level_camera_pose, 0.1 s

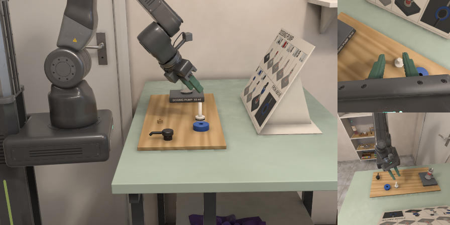R 72 349 1319, 55 75 37, 56 0 -83, 36. Camera 475, -1 31 95, 100 3 0
R518587580555575537556500417036

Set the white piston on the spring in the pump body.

R520593577556575536554501416036
